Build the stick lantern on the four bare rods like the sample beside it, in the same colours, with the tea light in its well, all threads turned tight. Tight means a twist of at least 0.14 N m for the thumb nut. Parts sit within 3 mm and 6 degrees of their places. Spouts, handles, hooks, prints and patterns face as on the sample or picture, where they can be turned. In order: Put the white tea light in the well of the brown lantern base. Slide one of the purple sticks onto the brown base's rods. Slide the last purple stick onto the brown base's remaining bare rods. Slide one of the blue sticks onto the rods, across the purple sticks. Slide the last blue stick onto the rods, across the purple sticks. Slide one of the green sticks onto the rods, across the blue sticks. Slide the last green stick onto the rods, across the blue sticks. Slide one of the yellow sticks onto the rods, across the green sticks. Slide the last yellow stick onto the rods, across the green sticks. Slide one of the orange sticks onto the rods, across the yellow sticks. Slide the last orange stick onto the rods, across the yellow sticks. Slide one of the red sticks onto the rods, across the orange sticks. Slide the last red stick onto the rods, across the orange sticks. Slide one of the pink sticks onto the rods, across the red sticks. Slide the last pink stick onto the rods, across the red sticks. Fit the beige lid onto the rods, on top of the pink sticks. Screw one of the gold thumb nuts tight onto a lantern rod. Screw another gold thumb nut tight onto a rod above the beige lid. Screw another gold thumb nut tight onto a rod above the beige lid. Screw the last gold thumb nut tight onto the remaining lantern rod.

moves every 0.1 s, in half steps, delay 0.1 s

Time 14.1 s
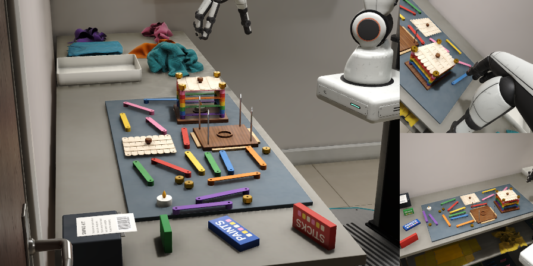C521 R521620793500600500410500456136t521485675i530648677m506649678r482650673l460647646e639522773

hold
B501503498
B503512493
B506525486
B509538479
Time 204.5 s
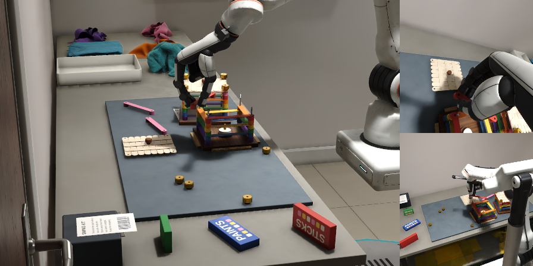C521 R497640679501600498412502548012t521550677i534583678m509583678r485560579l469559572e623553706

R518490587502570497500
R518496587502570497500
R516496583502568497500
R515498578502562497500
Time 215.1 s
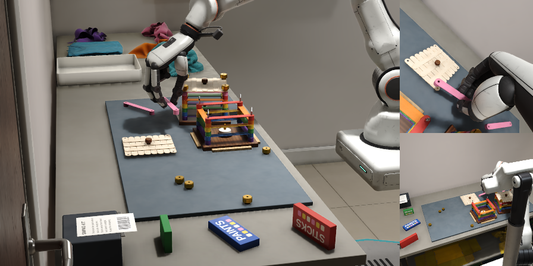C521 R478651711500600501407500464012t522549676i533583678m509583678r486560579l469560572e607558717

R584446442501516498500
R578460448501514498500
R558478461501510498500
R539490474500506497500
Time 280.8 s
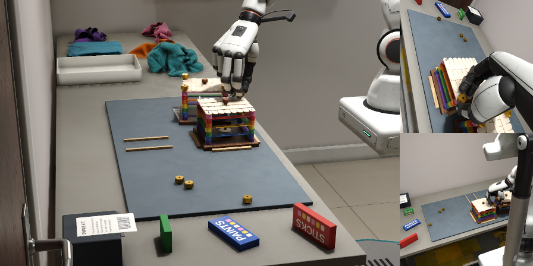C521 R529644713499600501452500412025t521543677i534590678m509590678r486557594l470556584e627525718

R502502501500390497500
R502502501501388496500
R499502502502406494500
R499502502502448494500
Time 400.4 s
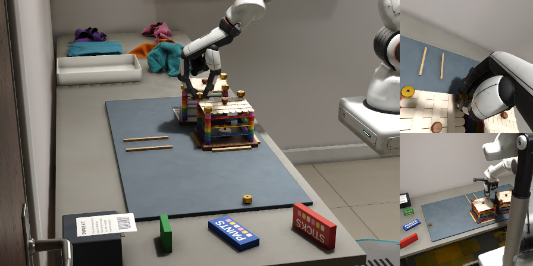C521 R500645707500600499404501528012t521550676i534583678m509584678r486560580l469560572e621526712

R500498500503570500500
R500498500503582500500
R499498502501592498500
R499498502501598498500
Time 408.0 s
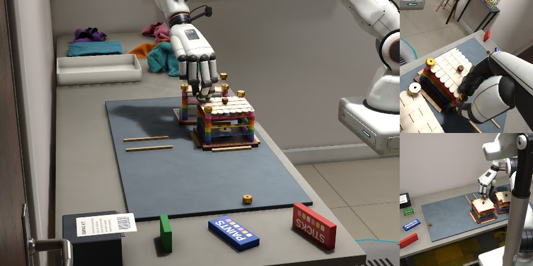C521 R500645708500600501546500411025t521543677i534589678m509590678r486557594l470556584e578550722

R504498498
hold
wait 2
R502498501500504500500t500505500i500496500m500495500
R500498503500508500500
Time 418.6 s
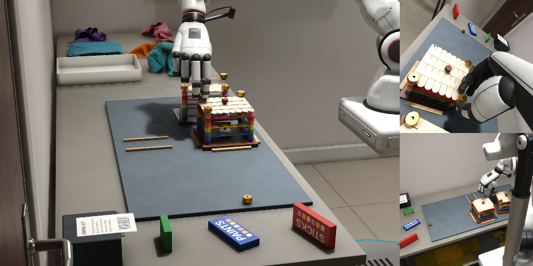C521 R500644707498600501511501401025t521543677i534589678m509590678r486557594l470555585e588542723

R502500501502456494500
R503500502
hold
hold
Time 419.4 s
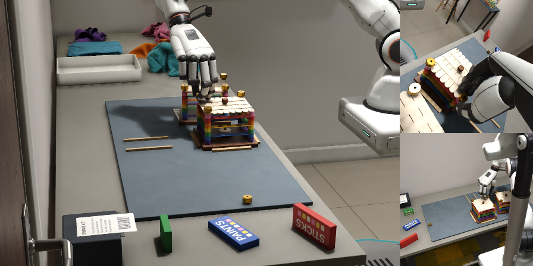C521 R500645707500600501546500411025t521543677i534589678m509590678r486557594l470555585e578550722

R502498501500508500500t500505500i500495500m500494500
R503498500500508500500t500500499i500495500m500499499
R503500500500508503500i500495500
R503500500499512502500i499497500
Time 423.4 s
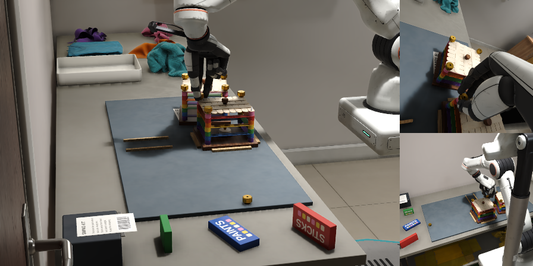C521 R499645707498600500538500593011t521550676i534581678m508583678r485561579l469559572e587544699

hold
R503498502498538499500
R503498502498578499500
R499502502498592499500
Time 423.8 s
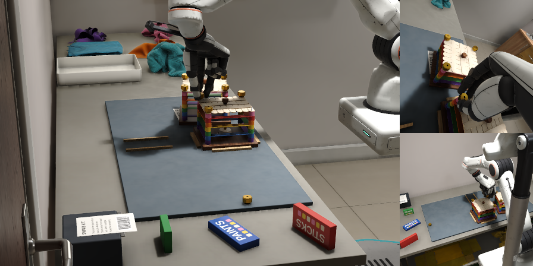C521 R500644707499600500550500587011t521550676i534581678m508583678r485561579l469559572e583546699

R500502503498594499500
R503500502498594499500t502516495m500490495
R503498502497594500500
R503500502497590500500
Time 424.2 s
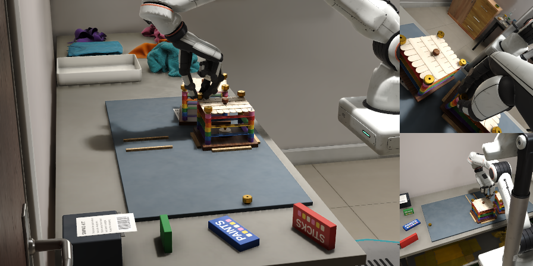C521 R500645707499600501594500535011t521550676i534581678m508583678r485561579l469559572e571559704

R503498502497578500500
R502496501497548500500
hold
R503498500497502500500
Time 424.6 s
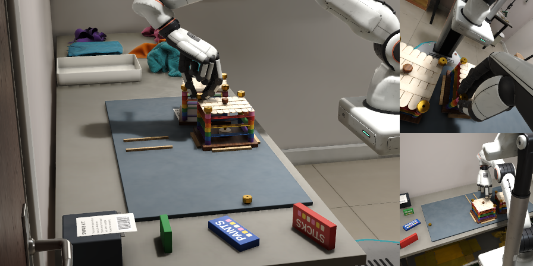C521 R500645708500600502598501481011t520549676i534581678m509583678r485561579l469559572e568562711

hold
hold
hold
R503498500500496500500t502509498i499496499m500494498
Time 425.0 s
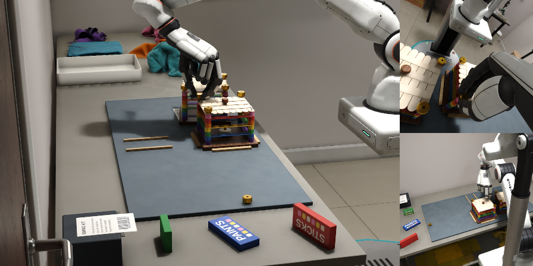C521 R500645707500600501598500480011t520549676i534581678m509583678r485561579l469559572e568562712

R503498500500492500500t500501500i500499500m500499500
R503498500500492500500t500499500i500501500m500501500l500500501
R502498501500490500500t500499500i500502500m500502500l500500501
R502498501500486500500t500499500i500502500m500502500l501500500
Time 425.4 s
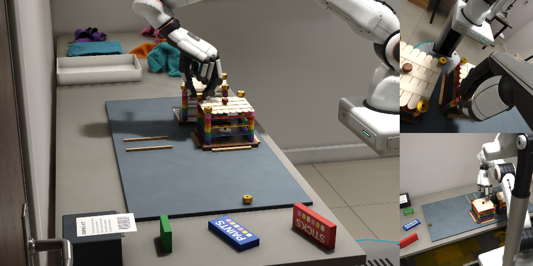C521 R500645707500600501599500484014t520548677i534582678m509584678r485561579l469559572e568562711

R503498500500478500500t500498500i500503500m500503500l501500500
R503498500500444500500t500495500i500507500m500505500r500499502l500499502
R503500500500408500500t501495500i500506500m500505500r500500505l502496505
R501498498502392501500t501498500m500502500r500498506l501499506
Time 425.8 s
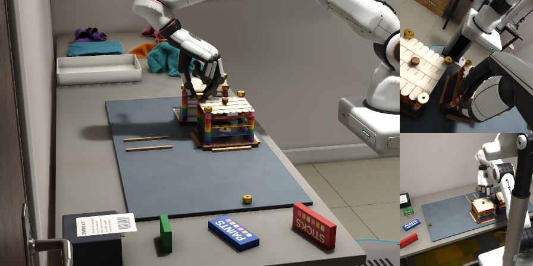C521 R500645708499600500600501508020t520545677i534586678m509588678r485561580l468559573e569561708

R501496498502388501500r500497510l501499504
R501496498502386501500l500500502
R503496500503386500500r500499506l500500502
R503496500502390501500r500500503l501500502
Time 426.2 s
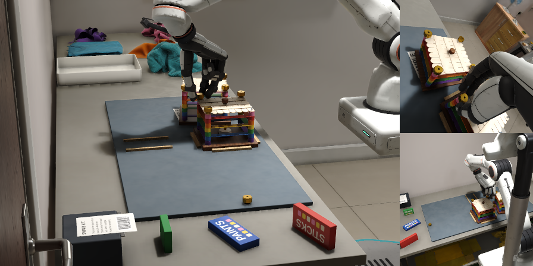C521 R499645707499600499561501579026t521543677i534590678m509590678r486557590l469557579e580549700

R503496500502390501500r500500502l501500502
R506496499502394501500l501500502
R508500499500396503500t494501499r500500501l500500502
R510502500499398502500t490501499l500500502
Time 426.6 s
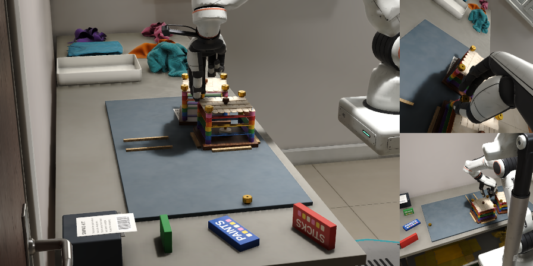C521 R498644707500600499484501599026t529543677i534590678m509590678r486557593l469556581e599535702

R513504502500402500500t486499500l501500502
R515506503502408501500t483496501
R506498502500418503500t496498501l501499501
R504498501499430502500t501499500l500499501
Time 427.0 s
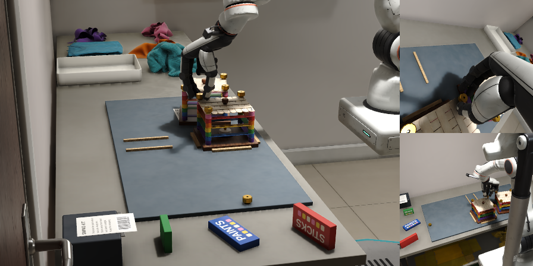C521 R500645706501600500422501563025t518544676i534590678m509590678r486557594l470556583e616528708

R503498502496444502500t503499500
R500496503496456502500t504500500
R500496503498464503500
R500496503499468502500
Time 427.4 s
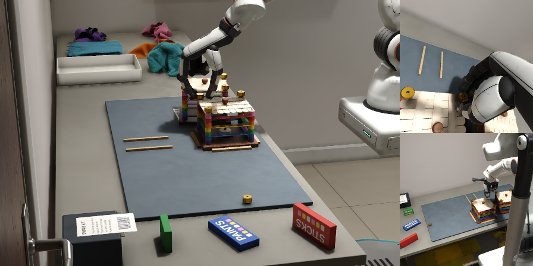C521 R500645706501600500403501523026t520543677i534590678m509590678r486557594l469555584e621526712

R500498503499474502500
R500498503497476500500
R502498501497478500500
R500498503499478502500
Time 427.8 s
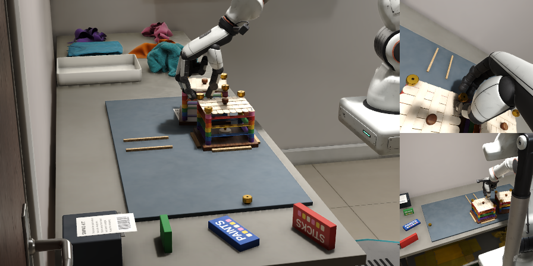C521 R500645707501600500400501501026t521543677i534590678m509590678r486557594l469555584e621526713

R502498501499476502500
R502498501500474500500
R500498500498470499500
R500498503498466499500
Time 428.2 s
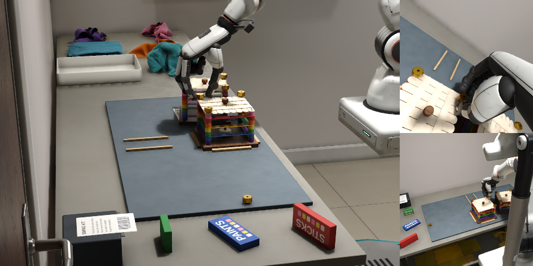C521 R500645707500600501401501483026t521543677i534590678m509590678r486557594l469555584e620526714

R500500503500460500500
R502498501499454502500
R502498501497446500500
R500498503497454500500
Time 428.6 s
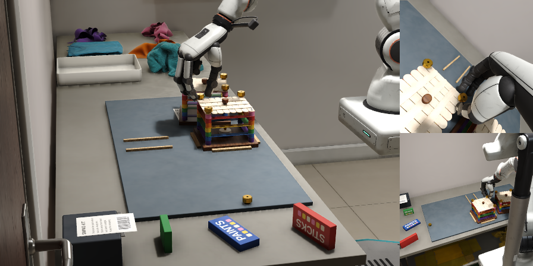C521 R500645707500600501411501455026t521543677i534590678m509590678r486557594l469555584e616527716

R502500501498478499500
hold
hold
R502500501500500500500
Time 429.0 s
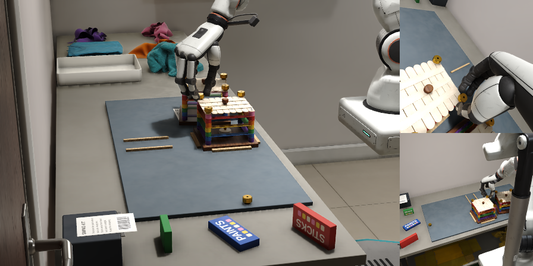C521 R500645707500600500422500438026t521543677i534590678m509590678r486557594l469555584e612529718

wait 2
R503498500500504500500t500505500i500494500m500495500
R503498500500508500500
R503498500500508500500t500505500i500494500m500495500
R504498501500508500500t500505500i500499500m500494500
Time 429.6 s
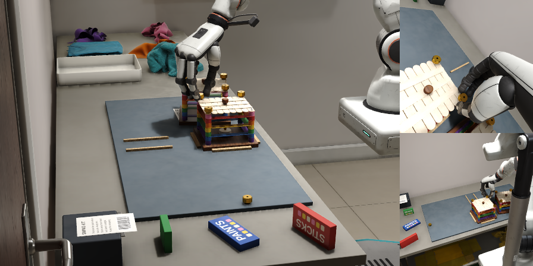C521 R500645707501600500420501440019t521546677i534586679m509586678r486557594l469555584e612529718

R503498500500506500500t500502500i500501500m500499500
R503498500500508500500t501505498i499495498m500497498r500500499l501500499
R503500500500512500500t501510496i499492497m500495496r500500496l501501496
R503498500502518501500t501507498i499495499m500496498
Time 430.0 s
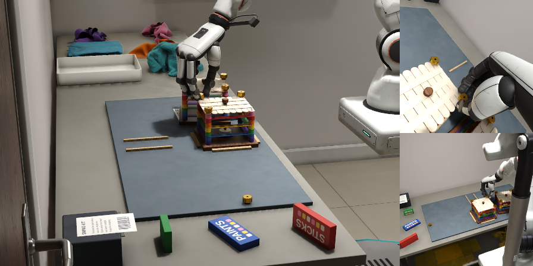C521 R500645707501600500417501445015t521549677i534584678m509585679r486557594l470555584e613528718

R503498500502530501500t501508498i499496499m500495498r500500496l501501496
R503498500500540500500t502510497i499495499r500500496l501501497
R503498500500540500500t502512496i499494498m500494497r500500496l501501497
R502498501502536501500t503513496i499493498m499493497r500501496l500501497
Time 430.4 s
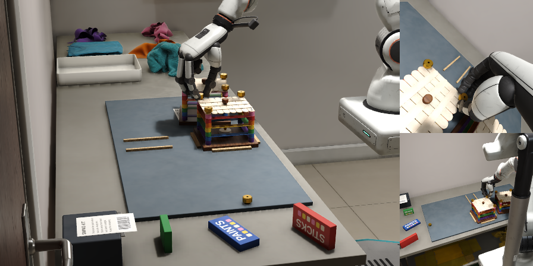C521 R500645707501600500407501463013t520550676i534583678m509584678r486557589l470557579e617527716

R500498500502530501500t503514496m499492497r500501496l500501497
R500498500502526501500t503515495i498492497r500501496l500501497
R500498500502524501500r500501496l500501497
R502498501500522500500r500501496l500501497
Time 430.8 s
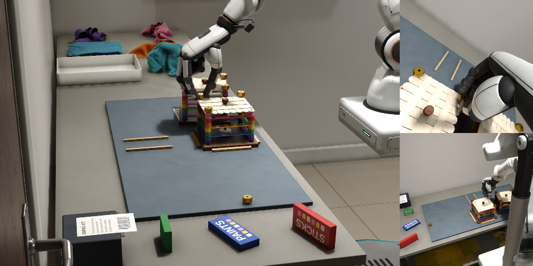C521 R500645707501600500401501486011t520550676i534582678m508583677r486558584l470558575e620526714

R502498501500522500500t503513496i499494498m500494497r500501497
R502498501500522500500t504510498i499496499m500495498r499502498
R500498500500522500500
R500498500501524498500t504511497i498495499r499502499
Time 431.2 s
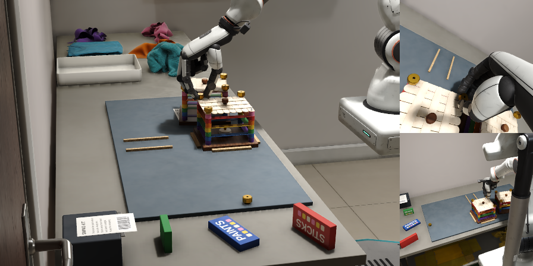C521 R500645707500600499400500503012t520550676i534582678m509584677r486559580l469559572e622526713

R502498501503528500500t504513496i498494498m500494497
R503498500502532501500t504515495i498493497m500493497
R502498501500538500500t504516495i499492497m500492497
R500498500501548498500t504513496i499493498m500492497
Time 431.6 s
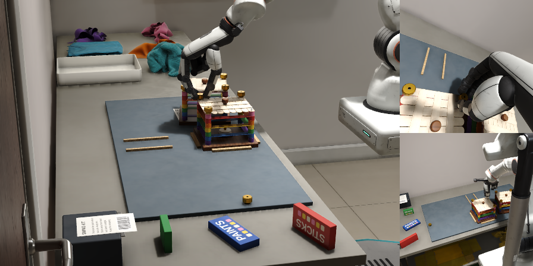C521 R500645706500600499403500523012t520550676i533582678m509584678r485561579l469559572e622526712

R499498502501564498500t505515495i498492497
R500498500502572501500m499491496
R500498500502548501500
Rt507516495i499493498
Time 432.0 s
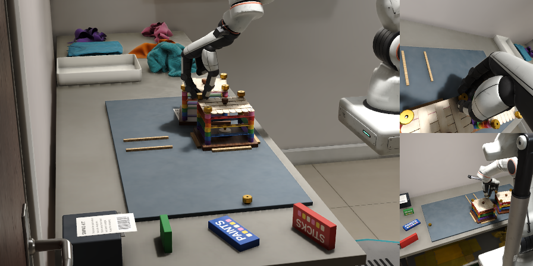C521 R500645706500600499421500561012t519550676i534581677m509584678r485561579l469559572e617527709

R502498501501504498500
hold
hold
R499498502500528500500
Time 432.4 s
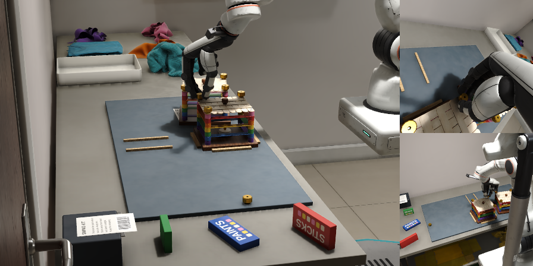C521 R500645706500600500426500567011t519550676i534581678m509584678r485561579l469559572e615528708

R499498502500556500500
R498498499500570500500
R499498502500572500500t509516495
R499498502498572499500
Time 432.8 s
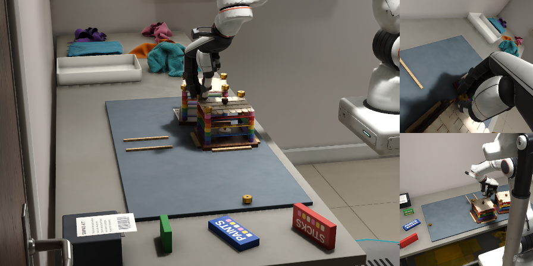C521 R500645706499600500452500588011t519550676i534581678m508584677r485561579l469559572e608530705

R499498502500568497500
R499498502501542498500
R500498500501516498500
R503498502
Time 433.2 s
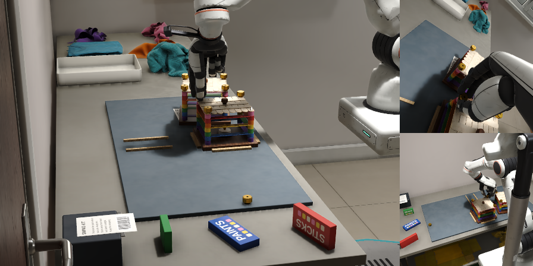C521 R499645706499600500494500600011t521550676i534581678m508583677r485561579l469559572e597536701

hold
hold
hold
R502498504500536500500
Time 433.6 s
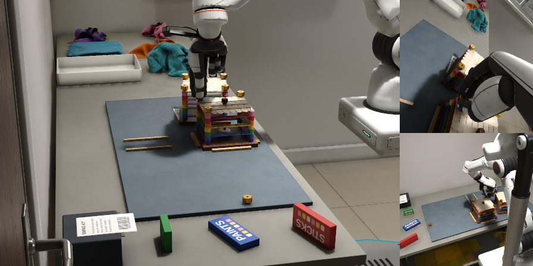C521 R499645706500600500495500600011t521550676i534581678m508583677r485561579l469559572e597537700

R502498504500572500500
R500500503500586500500
R502498504498588499500
R502498504498588499500
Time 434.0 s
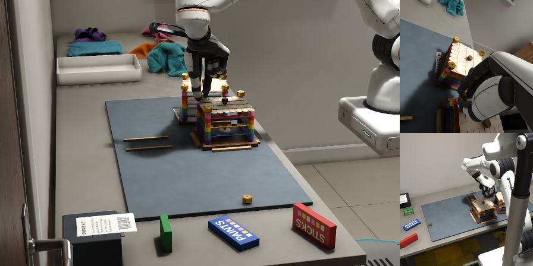C521 R499645707499600500536500593011t520550676i534581678m508584677r485561579l469559572e587544699

R502500504498590499500
R503500502498592499500t511516495i497494497
R504502501498584499500t506516495i498495498m500488495
R504502501498552499500
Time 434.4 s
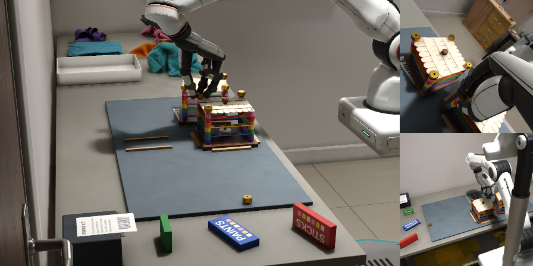C521 R499644707499600501586500552011t522550676i534579677m509586678r485561579l469559572e574556702

R506500499497520500500
Rt503516495i499498499
hold
Rt499515496
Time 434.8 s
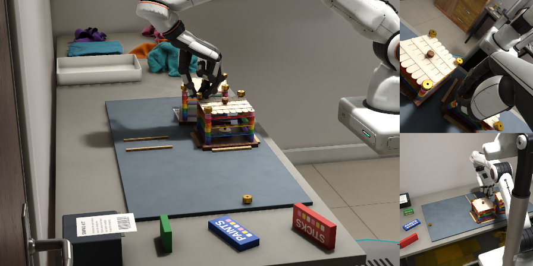C521 R499645708499600501595501530008t526551676i533577676m509585678r485561579l469559572e571559705

R504500498
R504500498498498499500t500508498i500499500m499494498
R504500498498494499500t500500499i500499500m500499500
R505500496500492500500t500499500i500501500m500501500
R505500496500492500500t500499500i500502500m500502500
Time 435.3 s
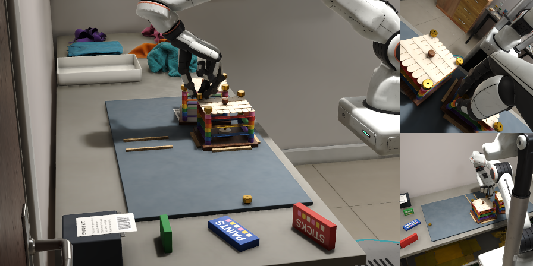C521 R499645708499600500595501533010t526550676i533577676m509585678r485561579l469559572e571559705

R504498498500490500500t500499500i500503500m500503500
R504498498500484500500t499498499i500503500m500503500
R504498498500460500500t499497499i500503500m500503500
R503500500500420500500
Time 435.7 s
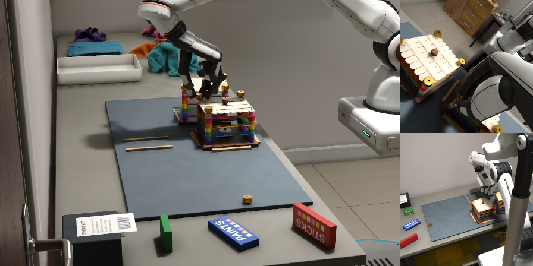C521 R499645707499600500592501540016t527547676i533580676m509588678r485561579l469559572e572558704

R503498500500394500500r501500500l499500500
R504496498502390501500
R504496498502390501500t499500501i500503501r501498503l500498503
R504496498502392501500t498500501r500499502
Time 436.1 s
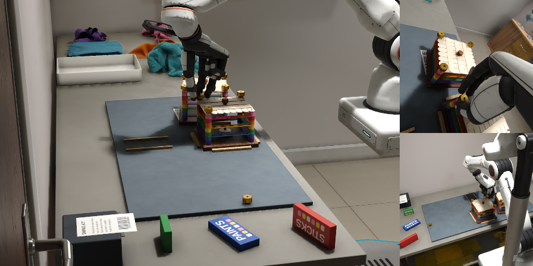C521 R499645707500600499545501589020t526545676i533582676m509590678r486561579l468559572e584546700

R503496500502394501500i500503500r500499502
R503496500500398503500t499501500r499500502l501500501
R504498501500402503500
R506498502500402503500
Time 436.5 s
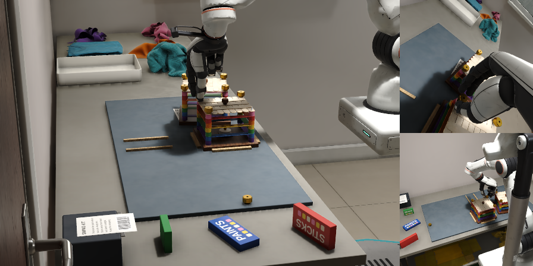C521 R499645707501600499468501595022t525545677i533586677m509590678r486559582l468557575e603533703

R506498502499412502500
R506498502499448502500t499501499
hold
R501498498
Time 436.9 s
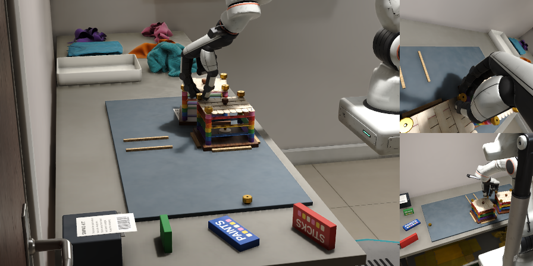C521 R500645707501600500421501561021t525545676i533586677m509590678r486559583l469558575e616527709

hold
Rt500500501
Rt497497501i501504501m500499500r500499503l501499503
R500498500t497502501i501499501m500495500r500498510l501498509
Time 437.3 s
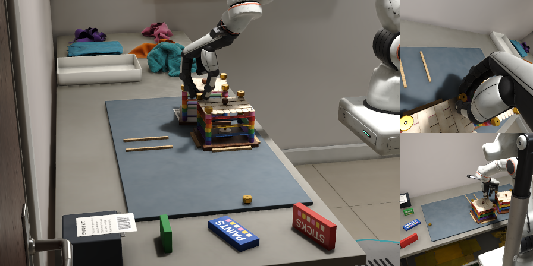C521 R500645706500600500421501561021t524545676i533586677m509590678r486559583l469558575e617527709

R498498496500502500500t498504500i500499501r500498510
Ri500497501m500495500
R500500497500502500500t500500499i500496500m500495500
R500498500500504500500t500499500i500495500m500499500
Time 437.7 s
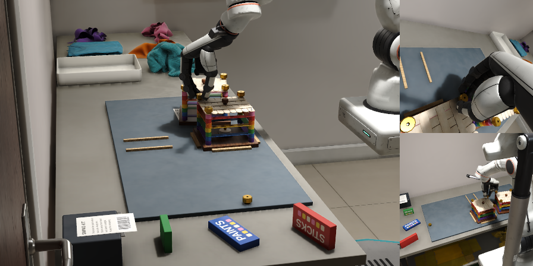C521 R499645706500600500421501562017t521547677i534586678m509585678r486557594l469556584e616527708

Ri500494500
R503500500500502500500i500495500
R503500500499502502500t500501500i500499500m500498499
R502500501499504502500t502517495i498493497m500491496r500500498l501500498
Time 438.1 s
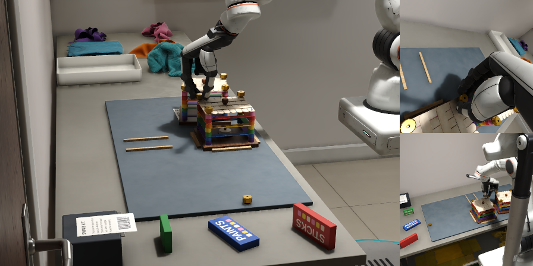C521 R499645706500600500423500563016t521546677i534580679m509585679r486557594l469556584e616528708

R502498501500504500500t503531489i497486494m499484493r500500496l501501496
Rt504539484i496481492m499480490r500500496
R502498501500504500500m499480490r500500496l501501496
R502496501500508500500m499478490r500500496l501501497
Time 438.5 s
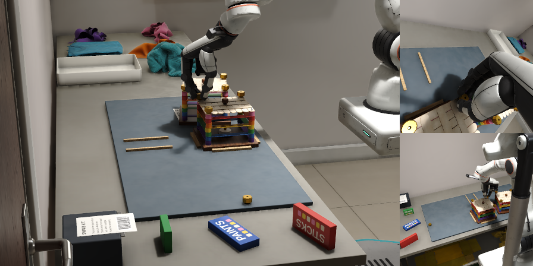C521 R499645706500600500424500565009t522550676i534577677m509584678r486557590l470557581e615528708

R502496501500514500500r500501496l501501497
R502498501500522500500t504537484i496485494r500501496l500501497
R502498501500528500500r500501496l500501497
R502498501500532500500
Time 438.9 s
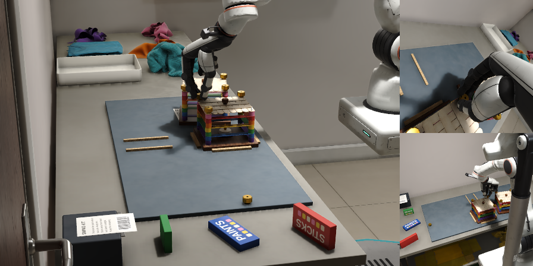C521 R499645706500600500433500574009t520550676i534576677m511585678r486558585l470558577e613528707

R502498501500532500500t507537484i496487494m497476488r500501496l500501497
R502498501500524500500
hold
R504500501498504499500t511537484r499502498l500500499
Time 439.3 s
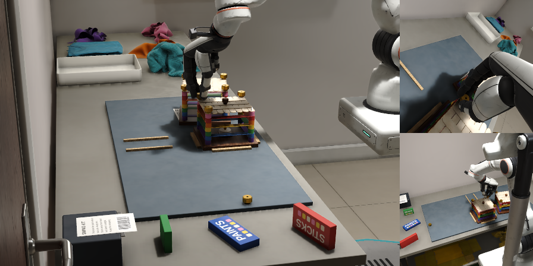C521 R499645706499600500448499586009t516550676i533575676m511586679r486559581l469559573e609530705

hold
hold
R503500502498514499500t512537484i498488495m496474487r500502499
R503500502498534499500
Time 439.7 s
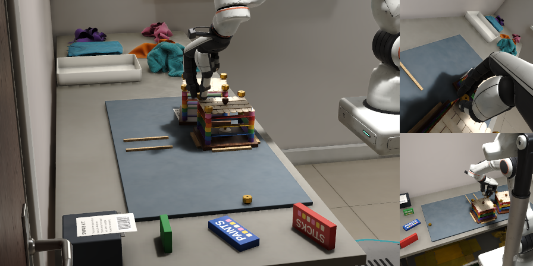C521 R499644706499600500450500586009t516550675i533575676m511586679r486560580l469559573e608530705

R502500501500534500500t513537484
R502498501500518500500
hold
Rt515535485
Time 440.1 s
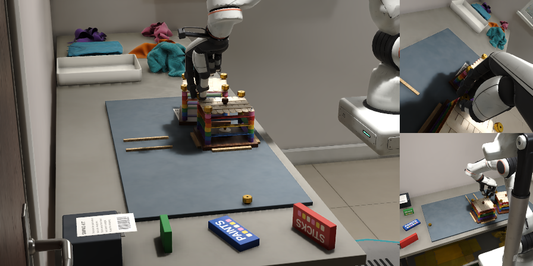C521 R499645706499600500466500594006t516552675i534575676m505584678r486561579l469559572e604532703

Rt514533487m502477488
Rt507517495i498494498m502489495
Rt499500500i500501500m500500501
Rt500499500m499501500
Rt501499500i500502500m499501500
